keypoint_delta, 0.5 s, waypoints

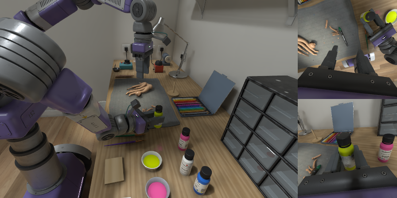R 55 367 478, 83 17 53, 54 0 -84, 34. L -16 213 572, 1 100 0, -35 0 -94, 50. Camera 464, 2 51 86, 100 -4 0

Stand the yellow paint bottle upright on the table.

R529545491525499461488499515 L492489525499500501499500501
